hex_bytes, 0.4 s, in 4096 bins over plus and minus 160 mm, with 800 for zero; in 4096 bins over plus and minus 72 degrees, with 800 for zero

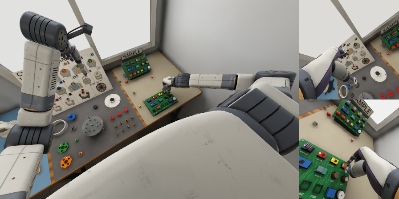R 116 644 470, 0 100 0, -47 0 88, 2, tips 15 34 124, 16 58 125, 7 45 62, -10 43 56, -22 42 51. L -312 353 397, 0 100 0, 53 0 -85, 96, tips 15 12 123, 21 -106 124, 4 -106 125, -13 -107 122, -28 -104 102. Base. Camera 689, 0 86 52, 100 0 0

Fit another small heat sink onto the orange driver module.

7FB80F87F800800800FFF81E8C979882C74579D8008008008027FC810800800800800800800800800800000800800800800800800800800800800800800800800800800800800
